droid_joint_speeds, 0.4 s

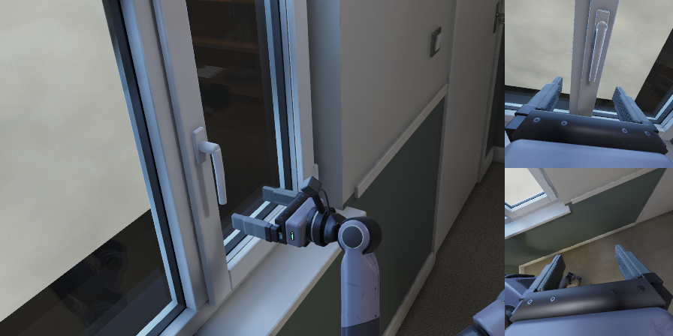R joints 142 50 -75 98 -60 94 31, 348 -184 1373, 54 42 -73, 57 -82 -5, 94. L joints -10 62 63 126 -155 78 29, 336 640 1266, 69 72 -2, 72 -69 -4, 94. Torso joints 376. Camera -493 747 1843, 85 -11 -51, -19 -98 -10

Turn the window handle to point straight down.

done
